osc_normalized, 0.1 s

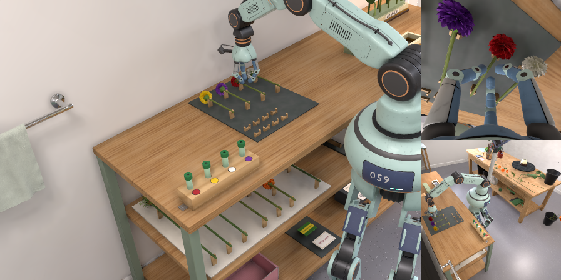R -244 -617 62, 0 0 -100, -94 33 0, 18, tips 0 -18 147, 15 9 147, -15 8 146. Base. Camera 1223 197 1001, -67 -46 -59, -51 86 -10

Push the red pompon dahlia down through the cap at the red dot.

[-0.001, 0.000, -0.030, 0.000, 0.000, 0.000, 0.73, 0.000, 0.000, 0.000, 0.000, 0.000, 0.000, 0.000, 0.000, 0.000, 0.000, 0.000, 0.000]
